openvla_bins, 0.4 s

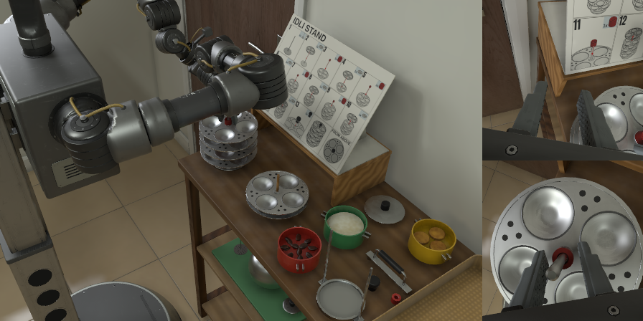R -39 -124 1588, 14 46 88, 93 24 -28, 34. L -47 -259 1656, 76 42 49, 13 65 -75, 34. Base. Camera 1962, 0 -76 -65

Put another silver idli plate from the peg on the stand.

125 132 103 129 131 130 69 136 135 102 128 132 131 79 128 128 128
